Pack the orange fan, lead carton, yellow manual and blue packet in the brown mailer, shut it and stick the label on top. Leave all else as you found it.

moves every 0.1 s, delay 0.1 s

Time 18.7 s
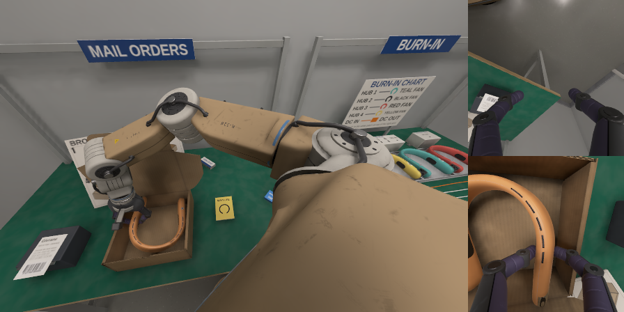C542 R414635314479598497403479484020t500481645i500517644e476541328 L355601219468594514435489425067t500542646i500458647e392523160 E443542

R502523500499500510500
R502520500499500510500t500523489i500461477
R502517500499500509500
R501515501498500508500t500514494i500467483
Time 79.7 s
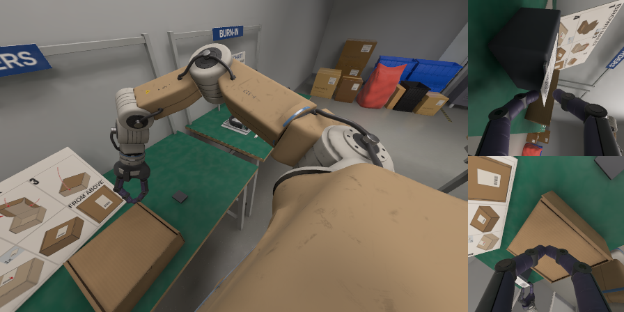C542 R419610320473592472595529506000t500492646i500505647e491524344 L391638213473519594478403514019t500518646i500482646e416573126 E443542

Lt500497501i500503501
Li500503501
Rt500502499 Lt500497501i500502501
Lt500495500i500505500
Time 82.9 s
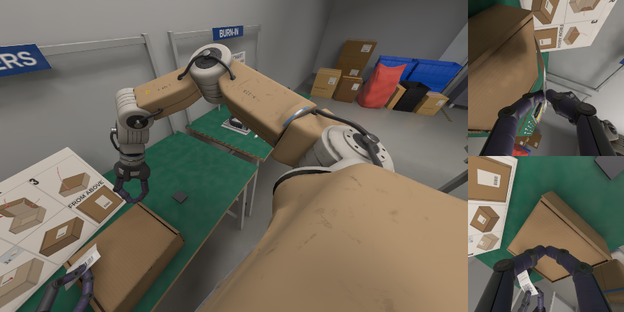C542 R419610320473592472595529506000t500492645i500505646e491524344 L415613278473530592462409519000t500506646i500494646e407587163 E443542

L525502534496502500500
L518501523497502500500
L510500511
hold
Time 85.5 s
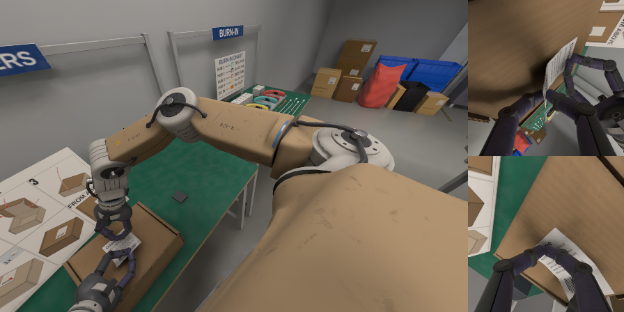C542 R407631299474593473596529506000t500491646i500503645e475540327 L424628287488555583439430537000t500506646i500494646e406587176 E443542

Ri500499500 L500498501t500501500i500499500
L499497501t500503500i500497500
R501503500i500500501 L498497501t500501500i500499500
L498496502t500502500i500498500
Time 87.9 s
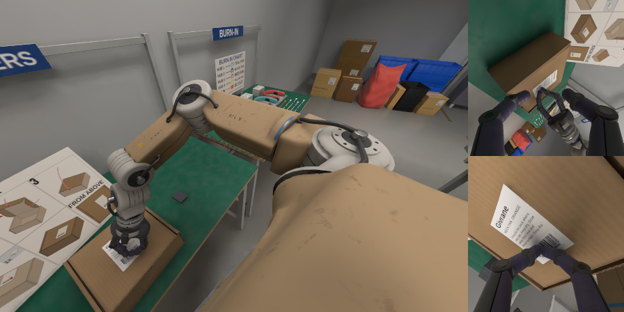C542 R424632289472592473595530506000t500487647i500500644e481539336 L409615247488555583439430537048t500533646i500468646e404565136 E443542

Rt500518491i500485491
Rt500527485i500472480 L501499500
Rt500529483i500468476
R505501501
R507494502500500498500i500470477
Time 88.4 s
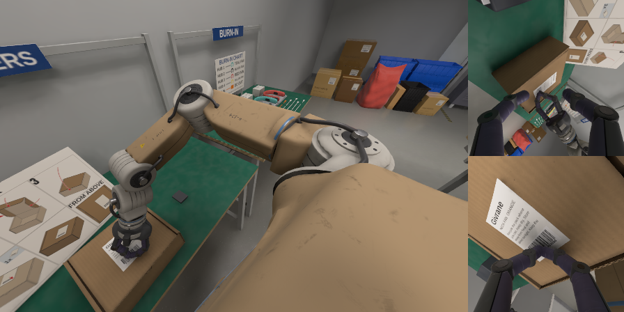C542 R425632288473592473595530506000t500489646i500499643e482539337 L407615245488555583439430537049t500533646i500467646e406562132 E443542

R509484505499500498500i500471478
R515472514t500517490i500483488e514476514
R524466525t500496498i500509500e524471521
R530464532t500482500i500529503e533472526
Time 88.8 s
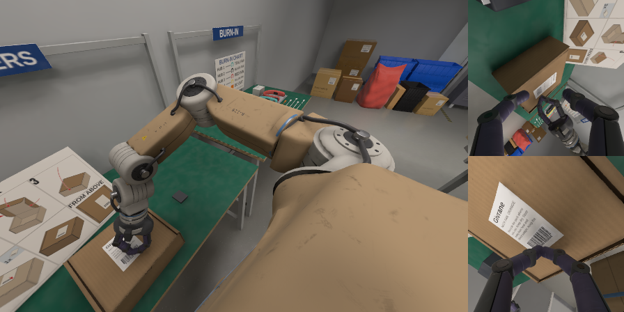C542 R429627290474592472596528506000t500489646i500499643e485535340 L407615244488555583439430537049t500533646i500467646e406562132 E443542

R532465534500500499500t500480501i500530504e538478527
R532466534e540479524
R531467532e541478520 L501499500
R524474525
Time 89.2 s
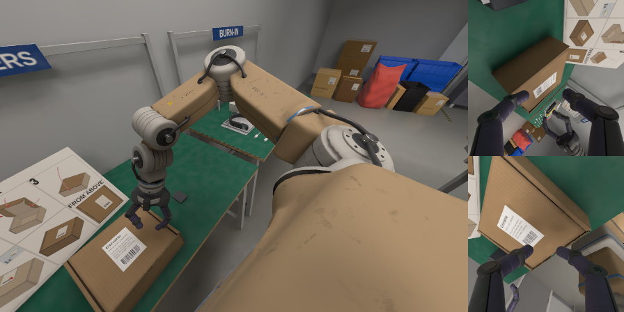C542 R442612305474593472596529505041t500470646i500528646e504522353 L407615244488555583439430537049t500533646i500467646e406562132 E443542

R518481518i500502500
R510490509
R504496503
hold
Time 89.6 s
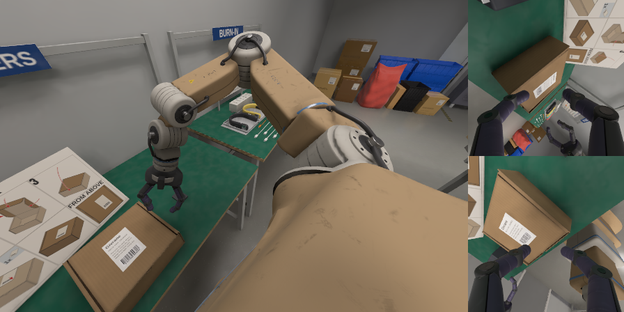C542 R448605311474593472596528505044t500469646i500530647e511519355 L407615244488555583439430537049t500533646i500467646e405562132 E443542

hold
hold
hold
hold
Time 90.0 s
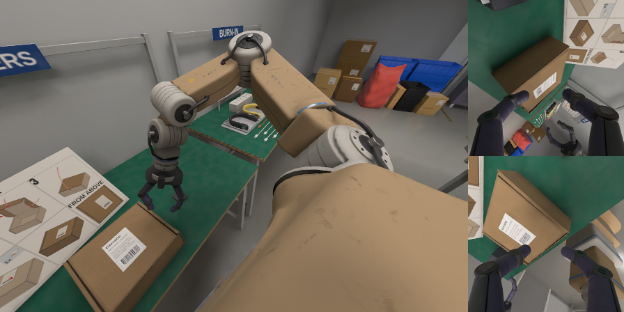C542 R448605311475593472596528505045t500469646i500530647e511519355 L407615244488555583439430537049t500533646i500467646e405562132 E443542

hold
hold
hold
hold
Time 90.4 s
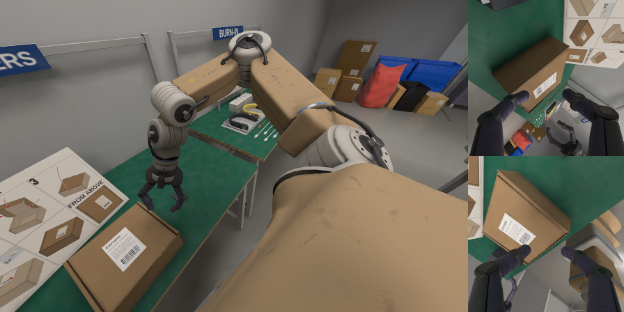C542 R448605311475593472596528505045t500469646i500530647e511519355 L407615244488555583439430537049t500533646i500467646e405562132 E443542

hold
hold
hold
hold
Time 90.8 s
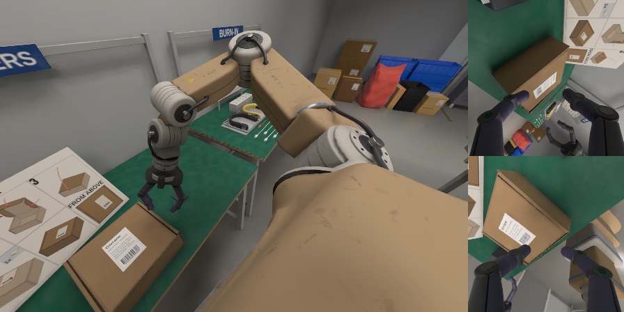C542 R448605311475593472596528506045t500469646i500530647e511519355 L407615244488555583439430537049t500533646i500467646e405562132 E443542

done
